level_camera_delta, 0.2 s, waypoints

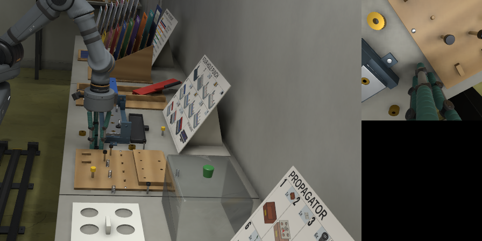R -208 737 1629, 0 100 0, 33 0 -94, 21. Base. Camera 742, 4 35 93, 99 -12 0

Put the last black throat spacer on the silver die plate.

R501475508500499500491 B500500500
